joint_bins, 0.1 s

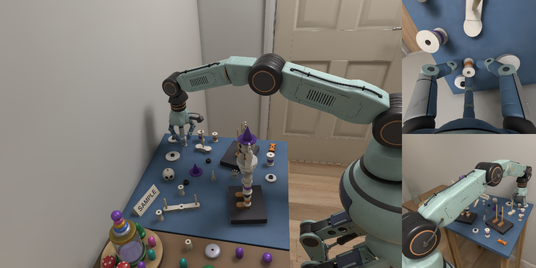R joints 12 60 40 2 71 -61, 651 -142 834, 0 0 -100, 66 75 0, 33, tips 0 -25 147, 22 12 146, -22 12 147. Torso joints 225. Base. Camera 303 760 1549, 23 -78 -59, -97 -23 -8

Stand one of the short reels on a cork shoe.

128 128 128 128 128 128 42 128 130 128 126 127 128 130 127 128 128 128 128 128
